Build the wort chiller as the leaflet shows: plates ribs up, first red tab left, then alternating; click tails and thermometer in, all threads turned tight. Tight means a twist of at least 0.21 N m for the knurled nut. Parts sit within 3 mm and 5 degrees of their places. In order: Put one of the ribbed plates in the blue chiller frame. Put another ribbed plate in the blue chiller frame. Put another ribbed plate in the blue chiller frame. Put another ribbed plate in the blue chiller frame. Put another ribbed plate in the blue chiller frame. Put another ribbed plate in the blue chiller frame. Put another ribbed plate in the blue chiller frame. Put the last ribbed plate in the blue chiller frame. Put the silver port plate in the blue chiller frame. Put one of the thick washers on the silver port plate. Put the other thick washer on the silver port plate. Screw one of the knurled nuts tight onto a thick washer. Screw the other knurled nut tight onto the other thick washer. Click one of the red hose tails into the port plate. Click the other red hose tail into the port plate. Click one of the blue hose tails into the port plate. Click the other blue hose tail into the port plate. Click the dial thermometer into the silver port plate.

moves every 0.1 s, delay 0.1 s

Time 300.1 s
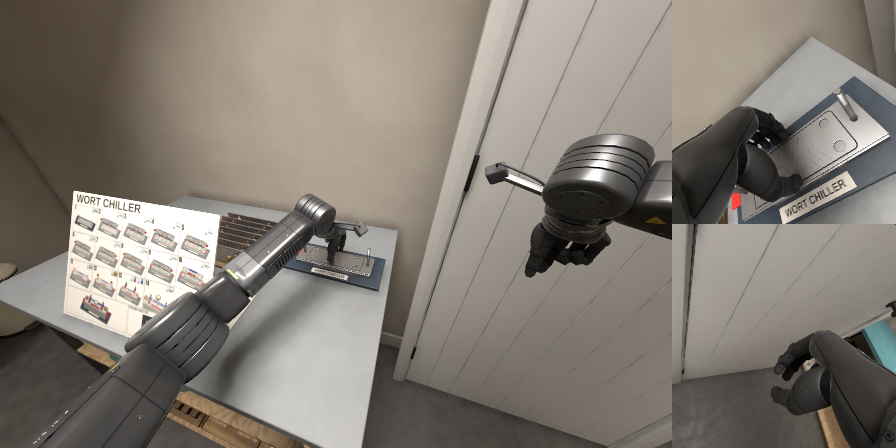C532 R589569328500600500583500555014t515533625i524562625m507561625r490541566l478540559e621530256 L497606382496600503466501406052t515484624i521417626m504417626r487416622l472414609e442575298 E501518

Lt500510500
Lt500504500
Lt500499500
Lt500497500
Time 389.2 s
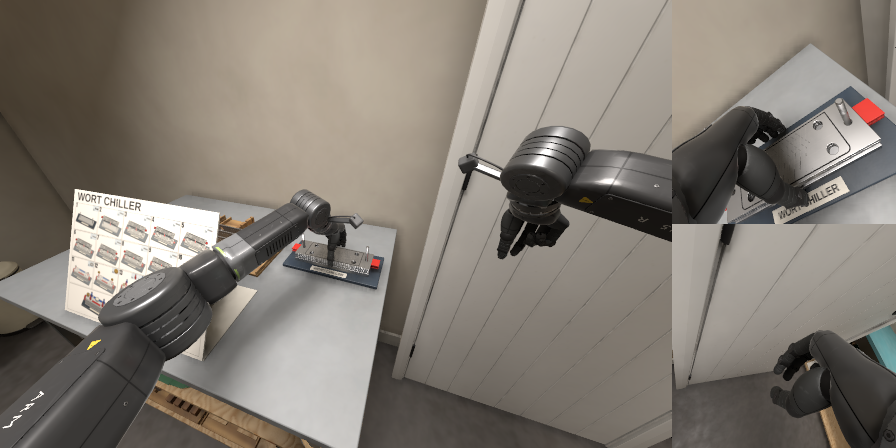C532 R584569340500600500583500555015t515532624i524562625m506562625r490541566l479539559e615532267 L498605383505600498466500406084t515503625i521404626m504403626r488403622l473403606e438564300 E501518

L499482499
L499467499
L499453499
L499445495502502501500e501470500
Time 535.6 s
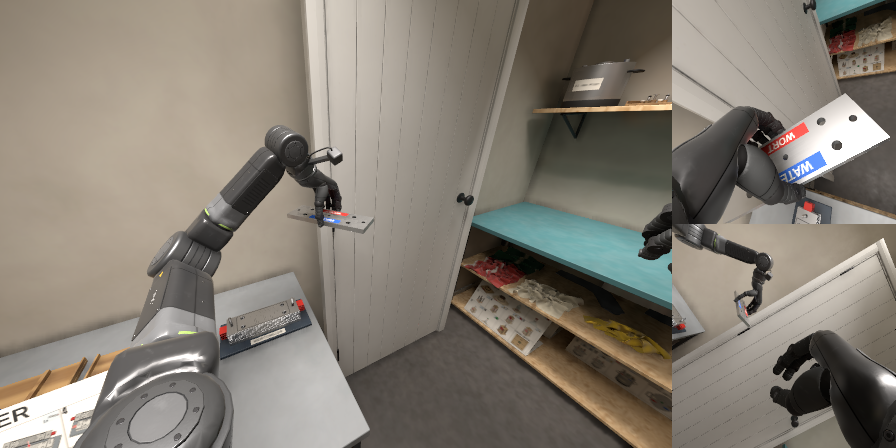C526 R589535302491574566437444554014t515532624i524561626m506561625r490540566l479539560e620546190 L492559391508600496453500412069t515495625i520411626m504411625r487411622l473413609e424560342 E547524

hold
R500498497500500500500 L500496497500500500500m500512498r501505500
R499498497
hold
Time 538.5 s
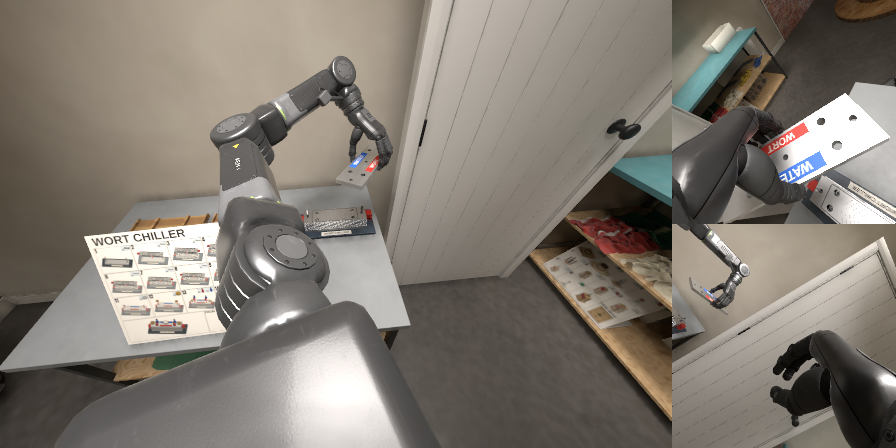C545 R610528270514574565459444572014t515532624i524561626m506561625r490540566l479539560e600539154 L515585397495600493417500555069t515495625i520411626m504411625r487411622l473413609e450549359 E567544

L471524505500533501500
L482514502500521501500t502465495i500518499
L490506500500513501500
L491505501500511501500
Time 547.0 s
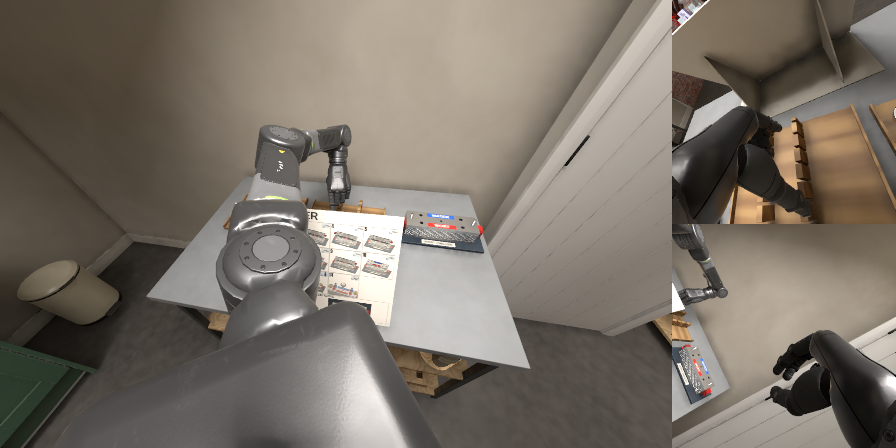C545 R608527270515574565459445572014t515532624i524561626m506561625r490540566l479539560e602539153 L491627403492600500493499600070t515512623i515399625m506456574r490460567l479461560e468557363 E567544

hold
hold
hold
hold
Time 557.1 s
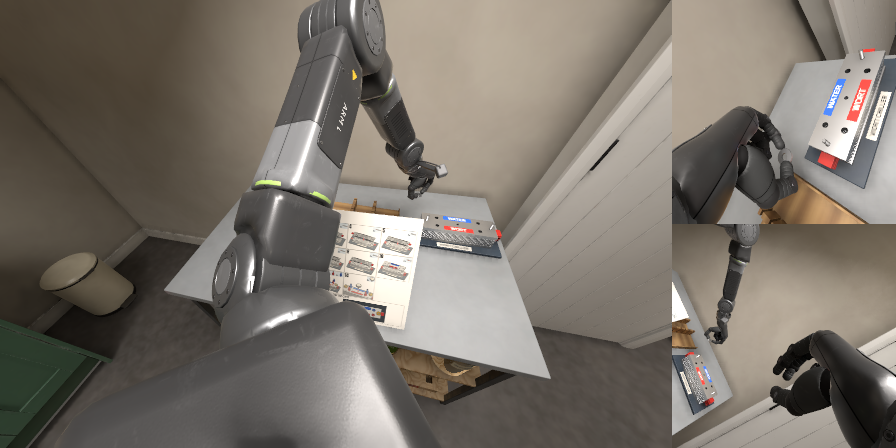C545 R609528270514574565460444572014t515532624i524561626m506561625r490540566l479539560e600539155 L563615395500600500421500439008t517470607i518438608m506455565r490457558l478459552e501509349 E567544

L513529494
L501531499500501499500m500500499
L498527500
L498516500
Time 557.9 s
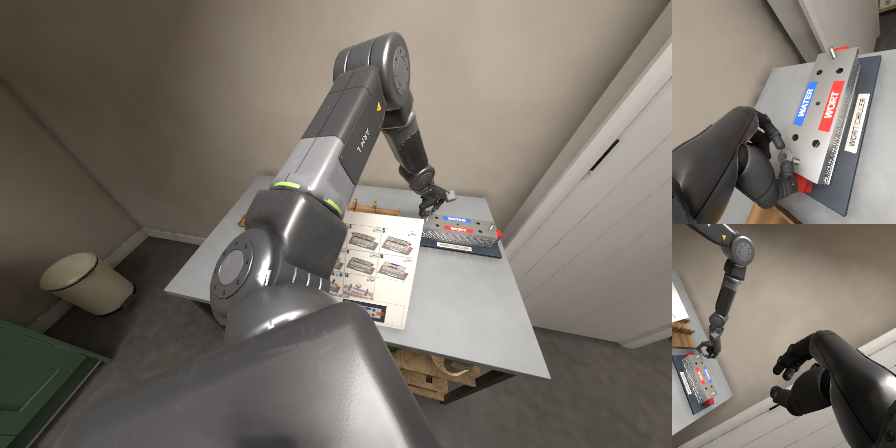C545 R609528270514574565459444572014t515532624i524561626m506562625r490540566l479539560e599539154 L572630391500600500417500445008t517470607i518438608m506455563r490457556l478459551e511521352 E567544

hold
hold
L499498500
hold
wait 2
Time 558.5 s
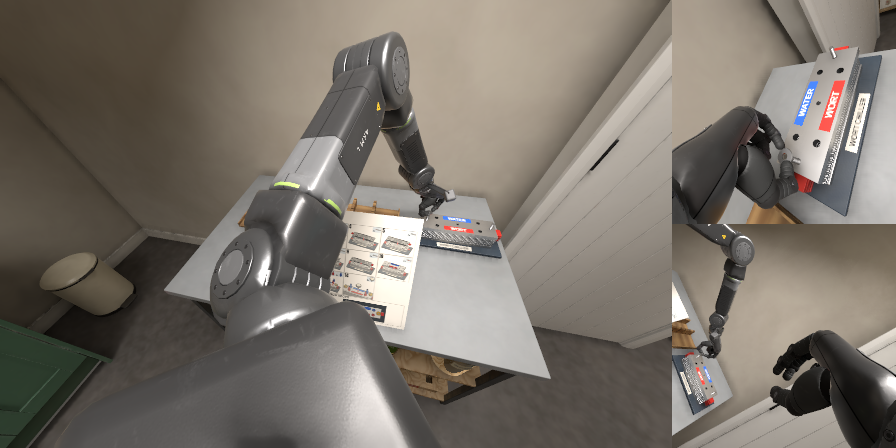C545 R609528270514574565460444572014t515532624i524561626m506561625r490540566l479539560e599539154 L571630392500600500417500445008t517470607i518438608m506455563r490457556l478459551e511521352 E567544

L500502499499500501500
L500506499498500503500
L499507499
L499505499
hold
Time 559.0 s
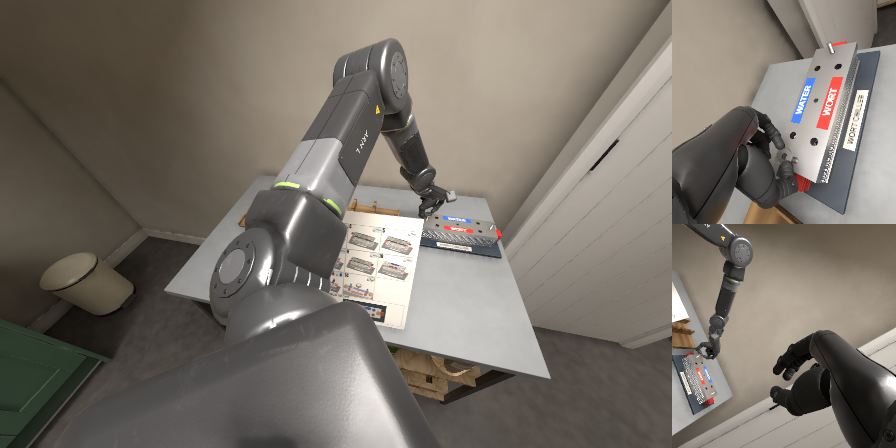C545 R609528270514574565460444572014t515532624i524561626m506562625r490540566l479539560e599539154 L571632392497600498417496445008t517470607i518438608m506455563r490457556l478459551e511523353 E567544

L499501498
hold
hold
hold
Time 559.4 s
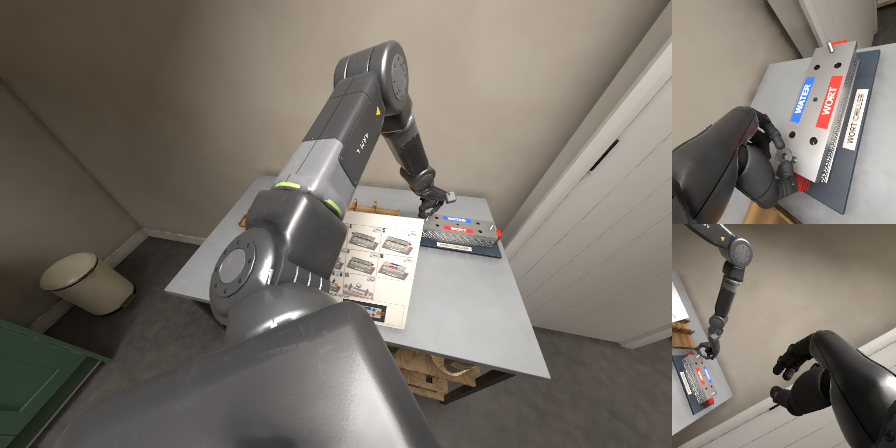C545 R609528270514574565459444572014t515532624i524561626m506561625r490540566l479539560e600539155 L572632392497600498417497445008t517470607i518438608m506455563r490457556l478459551e511523353 E567544

L500500498
L499500498
hold
L498500498
hold
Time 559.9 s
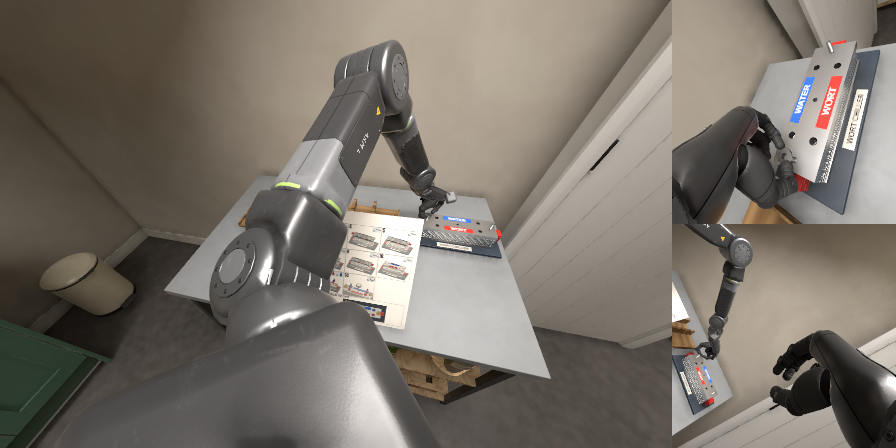C545 R609528270514574565460444572014t515532624i524561626m506561625r490540566l479539560e600539155 L572632392497600498417497445008t517470607i518438608m506455563r490457556l478459551e511523353 E567544

L498500497
hold
L500499498
hold
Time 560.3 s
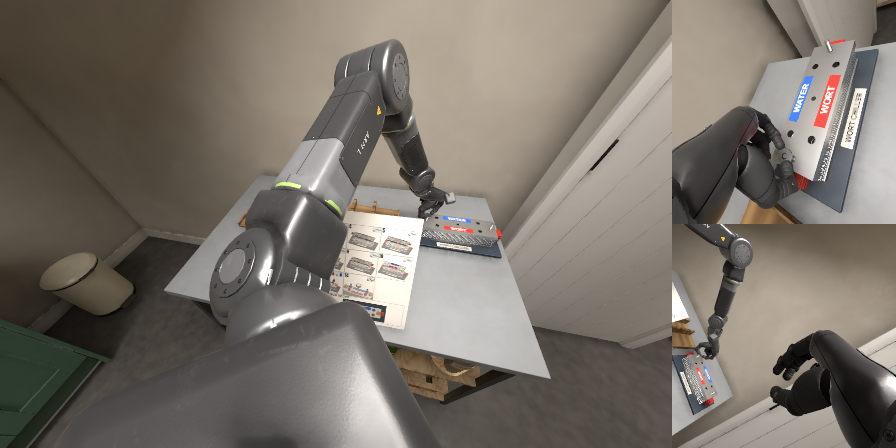C545 R609528270514574565460444572014t515532624i524561626m506562625r490540566l479539560e600539154 L571633391497600498417497445008t517470607i518438608m506455563r490457556l478459551e511523353 E567544

L501498499
hold
hold
L499498499
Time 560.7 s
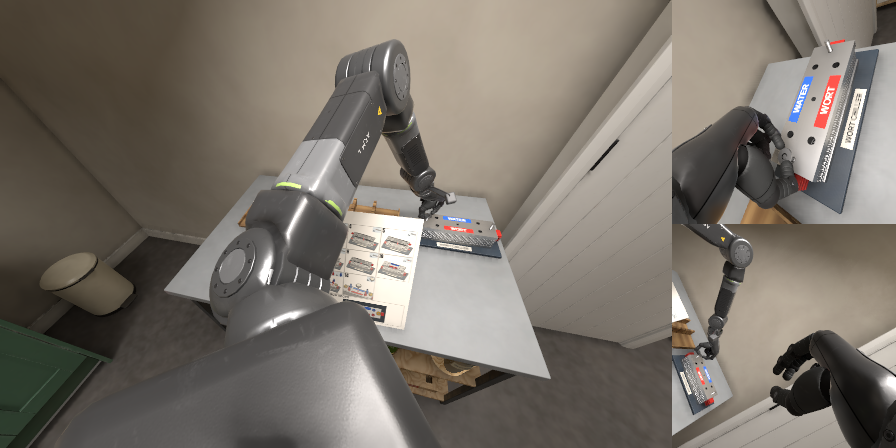C545 R609528270514574565459444572014t515532624i524561626m506561625r490540566l479539560e600539154 L571633391497600498417497445008t517470607i518438608m506455563r490457556l478459551e512523352 E567544

hold
hold
L499503499
L499508499
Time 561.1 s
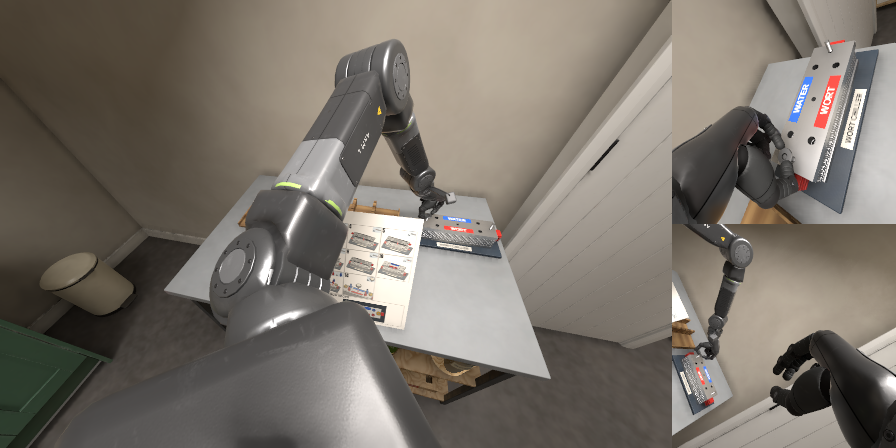C545 R609528270514574565460444572014t515532624i524561626m506561625r490540566l479539560e599539154 L571633391497600498417497445008t517470607i518438608m506455563r490457556l478459551e511523353 E567544

L500511499
L500511499
L500507499
L499502499
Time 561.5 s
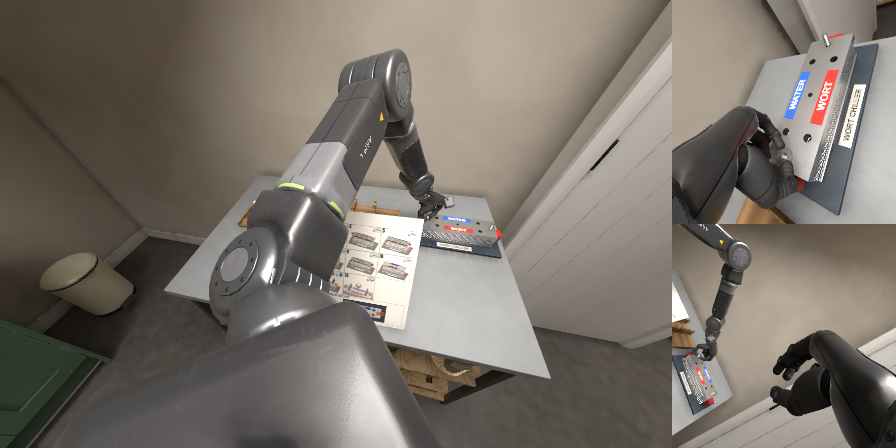C545 R609528270514574565460444572014t515532624i524561626m506562625r490540566l479539560e599539154 L571637391497600498417497445008t517470607i518438608m506455563r490457556l478459551e513526353 E567544

hold
hold
hold
Lt500498499i501503499
Lt499500500i500501500
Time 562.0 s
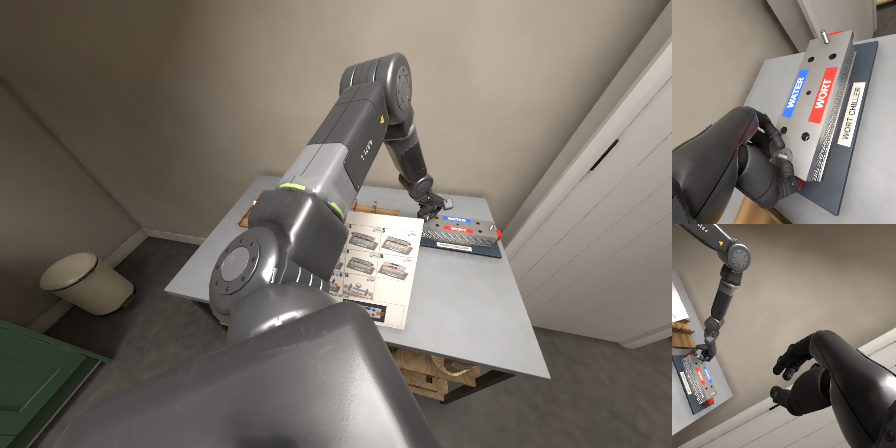C545 R609528270514574565460444572014t515532624i524561626m506561625r490540566l479539560e599539154 L571638391497600498417497445008t517470607i518438608m506455563r490457556l478459551e513527353 E567544

Lt500501500i500499500
Lt500502500i500498500
Lt500503500i499497500
Lt500505500i499493500m500501505r500500503l500501501
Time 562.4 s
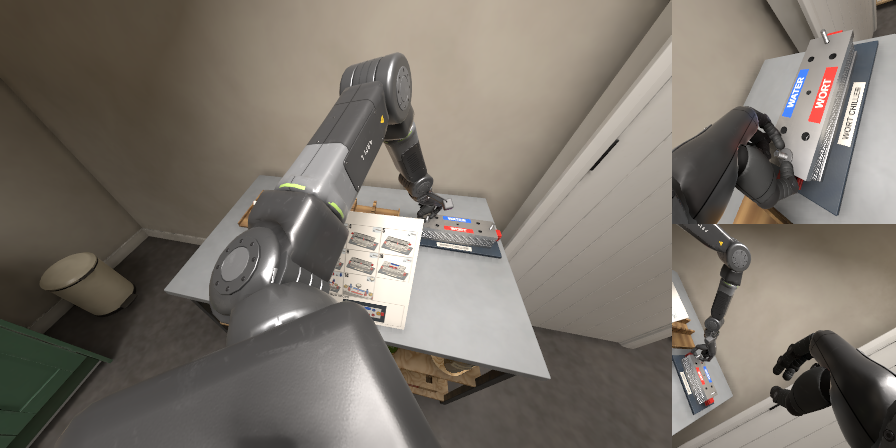C545 R609528270514574565460444572014t515532624i524561626m506562625r490540566l479539560e599539154 L571638391497600498417497445010t517471607i518437608m506455563r490457556l478459551e513527353 E567544

Lm500502507r500501504l501502505
Lm500501507r500502507l501501504
Lm500500506r500501504
Lm500499504r500499503l500500502
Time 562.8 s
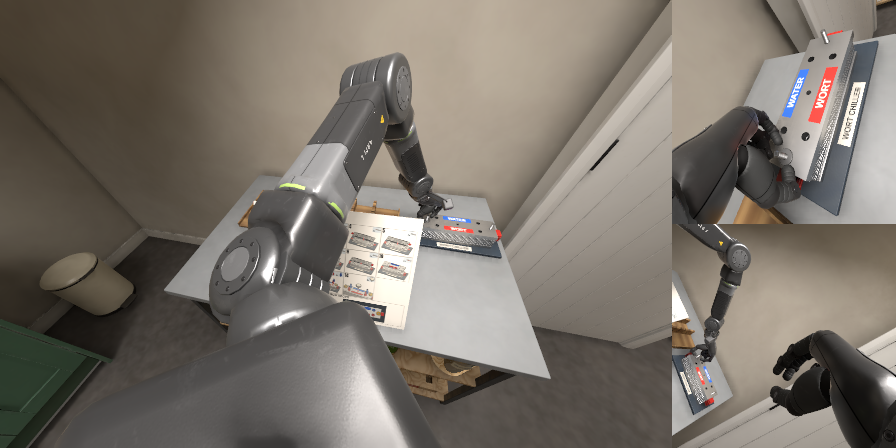C545 R609528270514574565460444572014t515532624i524561626m506562625r490540566l479539560e599539154 L571638391497600498417497445017t517476607i517431608m506457569r490459561l478460555e513527353 E567544

L500492499r500500502
L500482499m500500501r500501503l500500502
L491469500500498500500m500500501l500500502
L476461501500495500500
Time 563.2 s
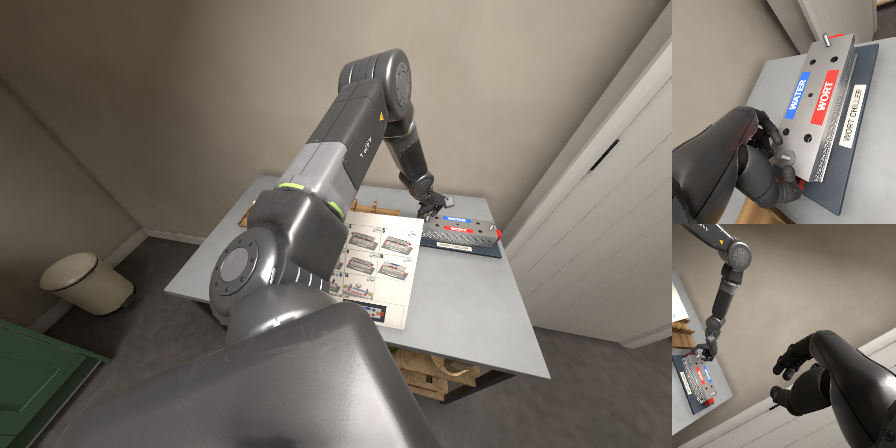C545 R609528270514574565460444572014t515532624i524561626m506562625r490540566l479539560e599539154 L571635391497600498417497445018t517476607i517430608m506456573r490459564l478460557e512524353 E567544

L458460504500492500500
L443467505500489500500l501500501
L433474507500487500500
L430476507500486500500
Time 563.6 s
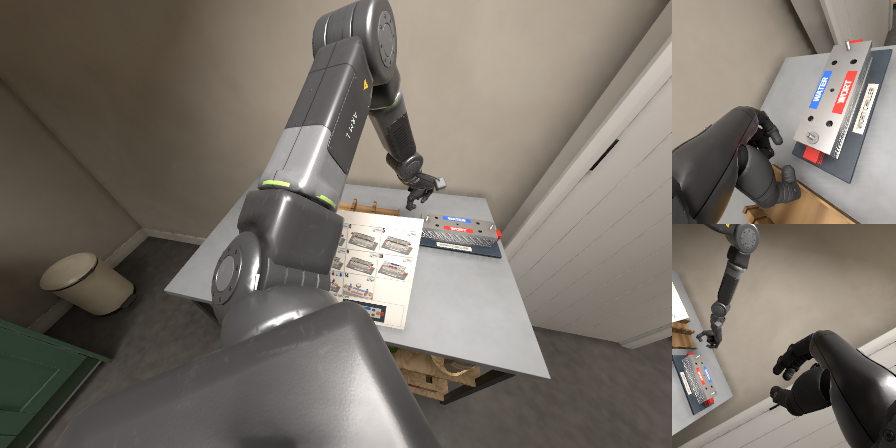C545 R609528270514574565459444572014t515532624i524561626m506561625r490540566l479539560e599539154 L557621393498600498422497437018t517476607i517430608m506456574r490460566l478460559e503510349 E567544

L430476507500487501500l500501501
L430476507500487501500
L430476507500487501500
L431476507500486500500
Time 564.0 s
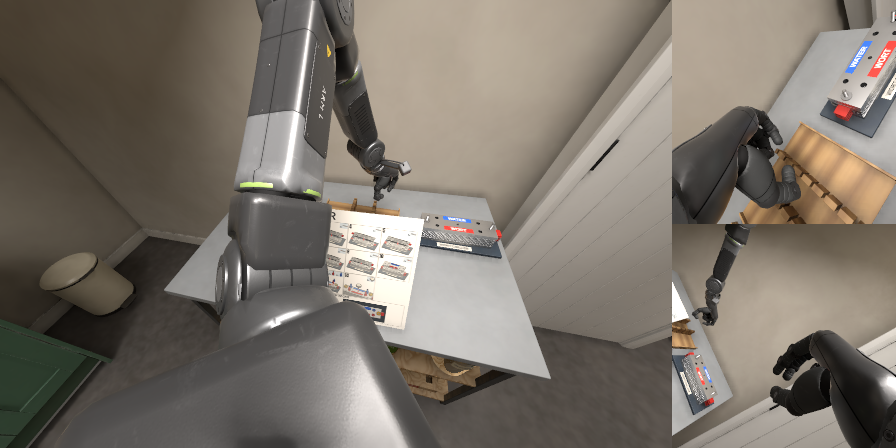C545 R609528270514574565460444572014t515532624i524561626m506561625r490540566l479539560e600539154 L529611396499600498436498424018t517476607i517430608m506456574r490460566l479461560e487498344 E567544

L430475507501486501500
L431476507501487501500
L431475507500487501500
L431475507500487500500
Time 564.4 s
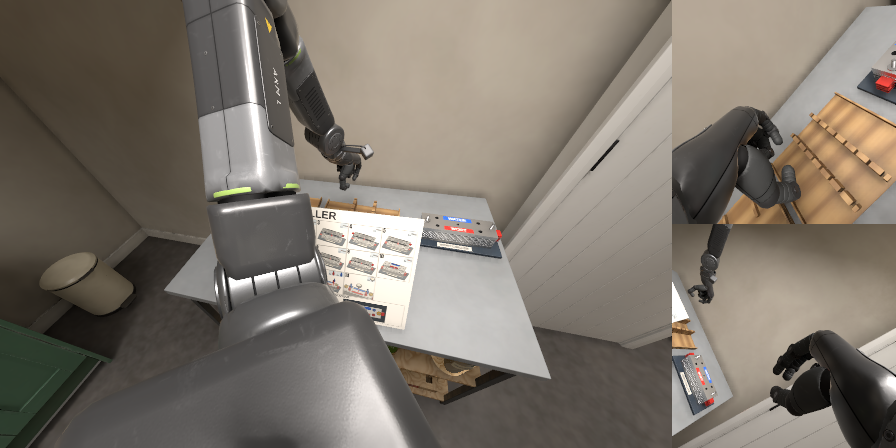C545 R609528270514574565459444572014t515532624i524561626m506562625r490540566l479539560e600539155 L502602399499600499451499413018t517476607i517430608m506456574r490460566l479461560e468491337 E567544

L430475507501487501500
L430475507501487501500
L431475508500486501500
L432475508500486501500e461507473
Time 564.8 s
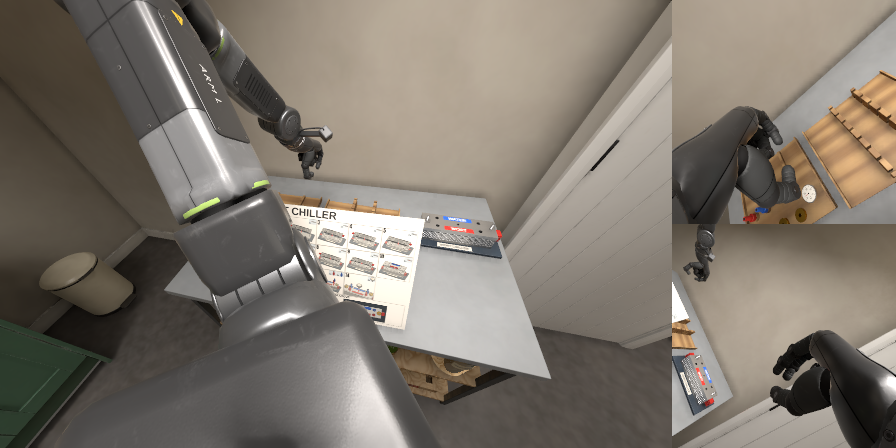C545 R609528270514574565459444572014t515532624i524561626m506561625r490540566l479539560e600539155 L474592402500600499468499405018t517476607i517430608m506456574r490460566l479461560e446491326 E567544

L435476507500487501500e468507475
L440477506500489500500e461517475
L443478506500489500500e446537473
L441478507501488501500e441554474
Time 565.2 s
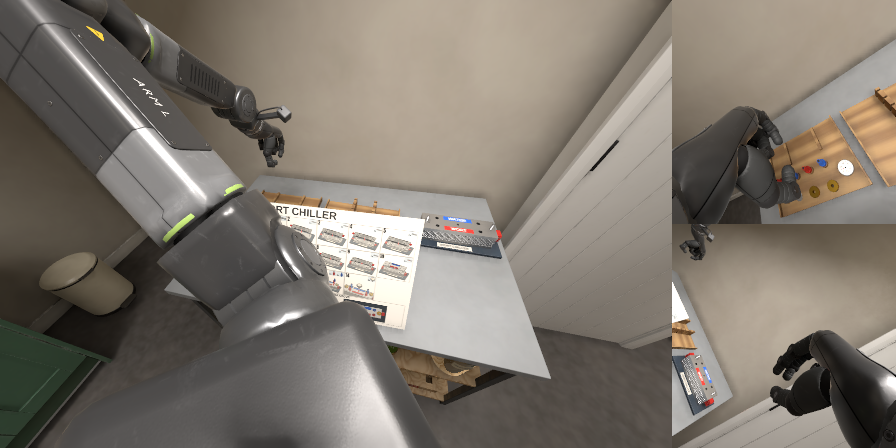C545 R610528270514574565459444572014t515532624i524561626m506562625r490540566l479539560e600539155 L448583405500600499485499401018t517476607i517430608m506456574r490460566l479461560e429496315 E567544

L437480507501487501500e453554480
L443493506501489501500e473537490
L456512505500491501500e487522499
L476535504
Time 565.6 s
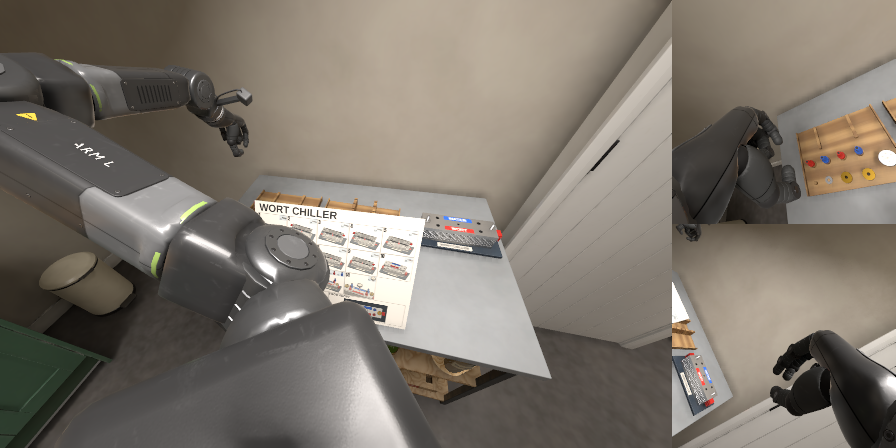C545 R609528270514574565459444572014t515532624i524561626m506562625r490540566l479539560e601539155 L424577407501600500502500400018t517476607i517430608m506456574r490460566l479461560e411515307 E567544

L493552502500498501500
L501561500
L502561500
L501561499
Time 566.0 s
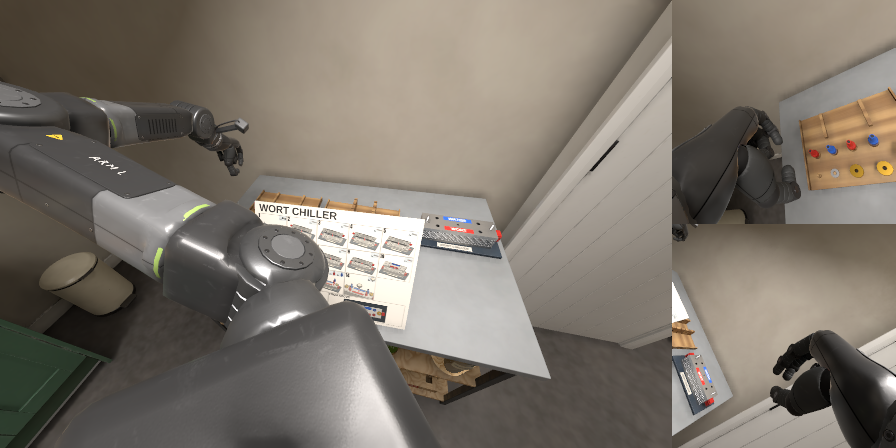C545 R610528270514574565459444572014t515532624i524561626m506561625r490540566l479539560e600540155 L417596408501600500506500400018t517476607i517430608m506456574r490460566l479461560e408522311 E567544

L501561499
L501561499
L502560500
L502556500
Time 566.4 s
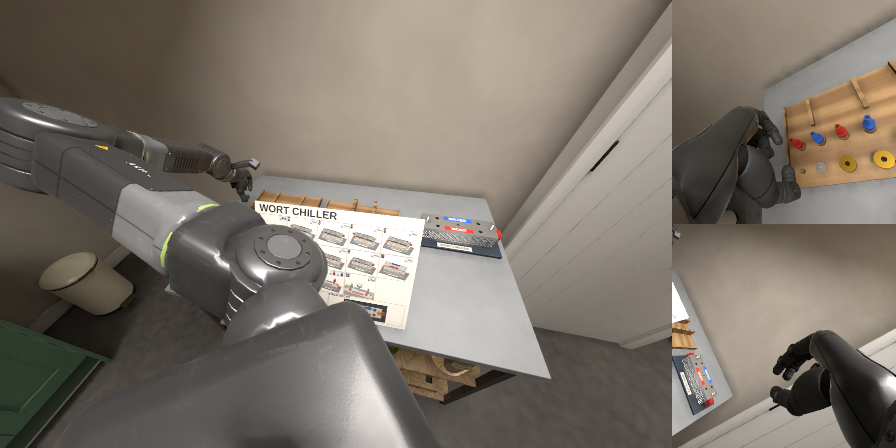C545 R610528270514574565459444572014t515532624i524561626m506562625r490540566l479539560e601539155 L417622408501600500506500400018t517476607i517430608m506456574r490460566l479461560e409530319 E567544

L501549500
L500538500
L501527499
L501514499
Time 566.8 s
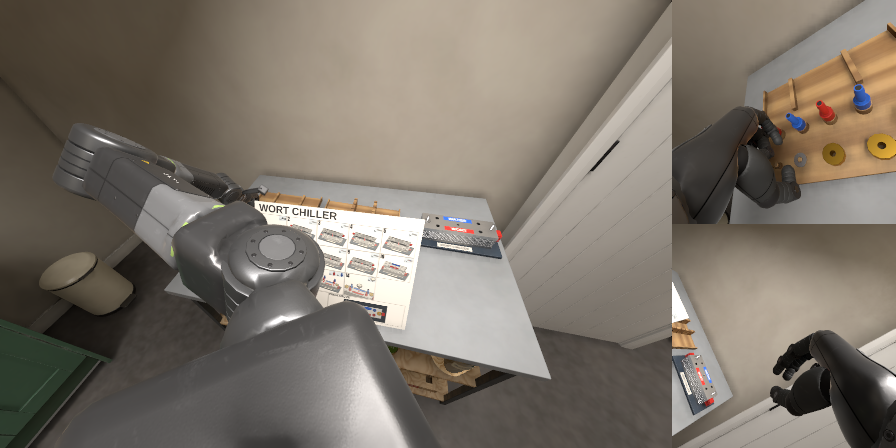C545 R610528270514574565459444572014t515532624i524561626m506561625r490540566l479539560e600539154 L417643408501600500506500400018t517476607i517430608m506456574r490460566l479461560e411542327 E567544

hold
hold
hold
hold
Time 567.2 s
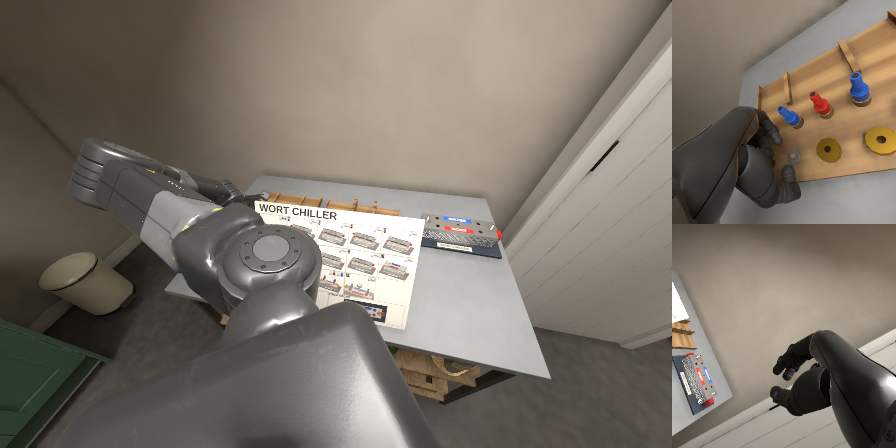C545 R610528270514574565459444572014t515532624i524561626m506561625r490540566l479539560e600539154 L417647408500600500506500400018t517476607i517430608m506456574r490460566l479461560e411546327 E567544

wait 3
L503505501
L503511502
L503512501
L501509500
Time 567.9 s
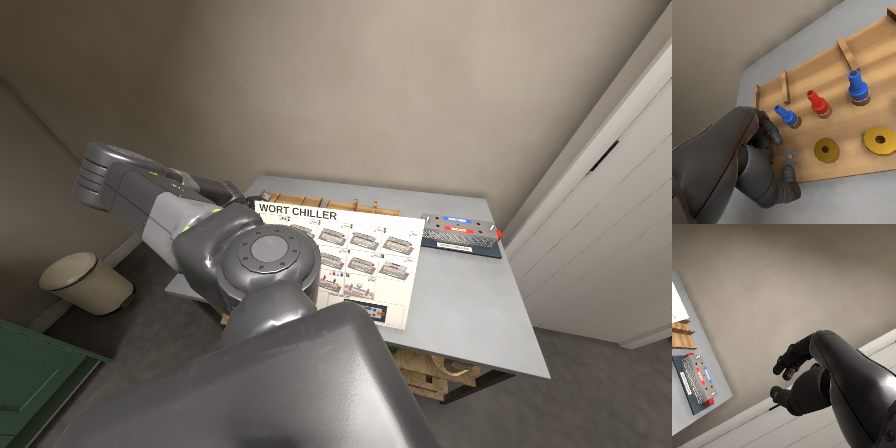C545 R610528270514574565459444572014t515532624i524561626m506561625r490540566l479539560e600539155 L418649409500600500506500400018t517476607i517430608m506456574r490460566l479461560e411548328 E567544

L501504499
hold
hold
hold
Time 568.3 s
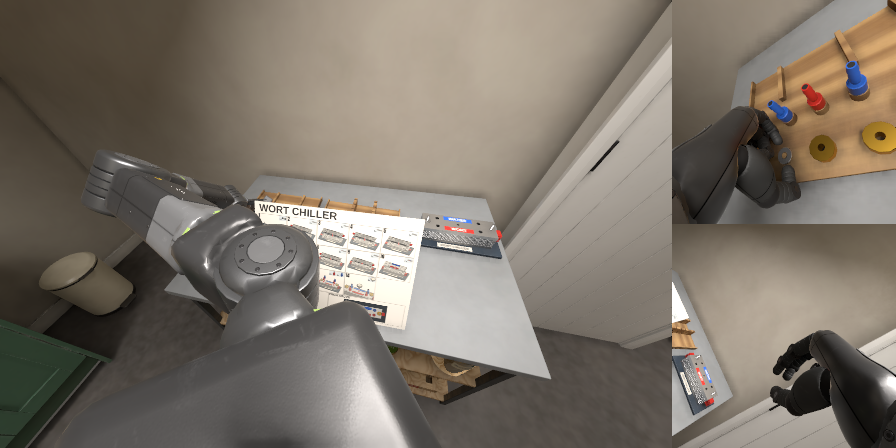C545 R610528270514574565459444572014t515532624i524561626m506562625r490540566l479539560e601539154 L418652409500600500506500400018t517476607i517430608m506456574r490460566l479461560e411550327 E567544

hold
Lt500495500i500505500
hold
Li501505500
Li501505500
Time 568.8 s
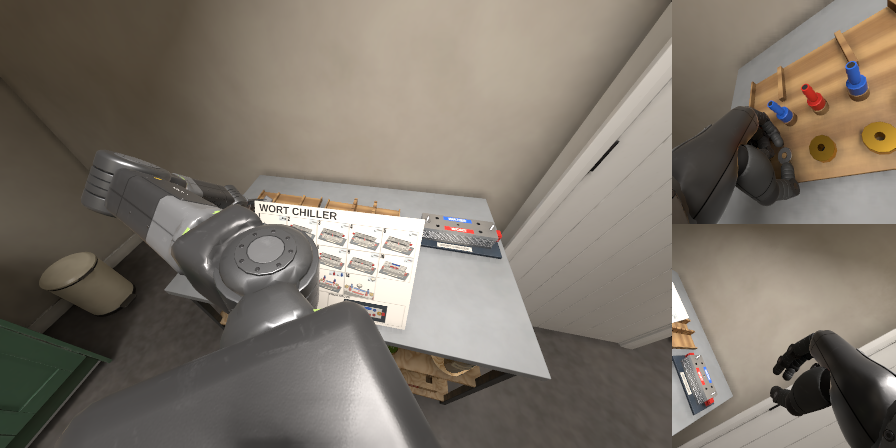C545 R610528270514574565459444572014t515532624i524561626m506561625r490540566l479539560e600539154 L418652409500600500506500400011t517472607i517434608m506456574r490460566l479461560e411550327 E567544

Lt500499500i501505500
Lt500498500i500505500
Lt500497499i500501499
Lt500500499i500502499
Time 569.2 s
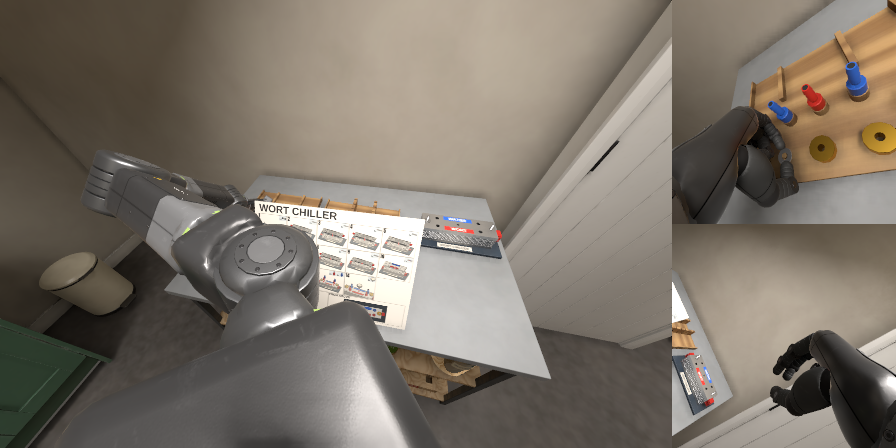C545 R610528270514574565459444572014t515532624i524561626m506562625r490540566l479539560e600539154 L418651409500600500506500400008t517471607i518439609m506456574r490460566l479461560e411550327 E567544

Lt501497498i501504498m500500498r500500498l500499498
L501499500i501505498m500500497r500500497l501500497
L501498500t501496498i501506497m500500497l501500497
L502496500t500496498m500500497r500500497l501499497
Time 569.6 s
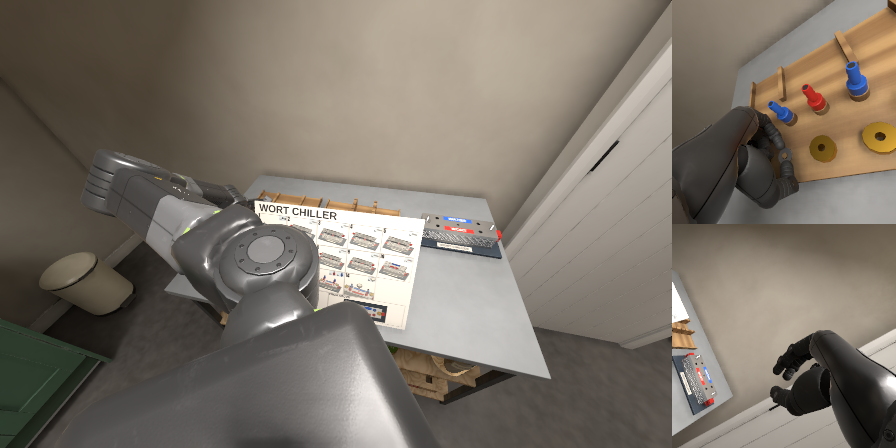C545 R610528270514574565459444572014t515532624i524561626m506562625r490540566l479539560e600539154 L418651409500600500506500400008t518470607i518438608m506456572r490460564l479461558e411550328 E567544

L502493500m500500497r500500497l501500497
L501489499m500500497r500500497l500500498
L501483499m500500497r500500497l500500498
L502476499
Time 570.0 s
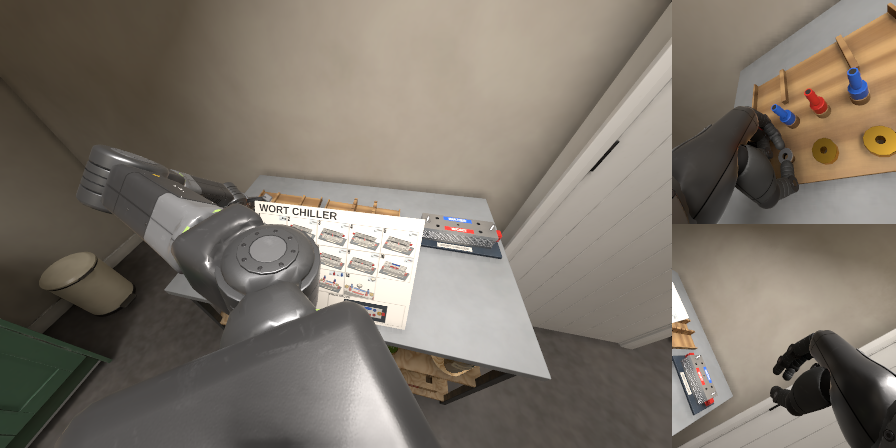C545 R610528270514574565459444572014t515532624i524561626m506562625r490540566l479539560e601539154 L418649409500600500506500400008t518470607i518438608m506456568r491460560l479461554e411548327 E567544

L516473500500502500500m500500497r500499497l500499498
L538474502500505500500
L559481503500508500500m500500497l500499498
L570488504500509500500m500499498r499499499
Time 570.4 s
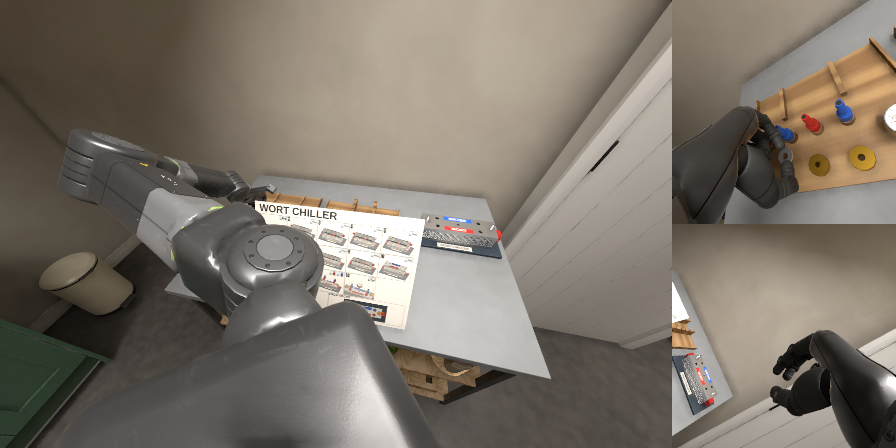C545 R610528270514574565459444572014t515532624i524561626m506561625r490540566l479539560e601539155 L427639410500600500502500400008t518470607i518438608m507456565r491459557l479460552e411542326 E567544

L576492505500510500500
L577494505500511500500e513513520
L576494504500511500500r500498499l500499500
L576494504500510500500
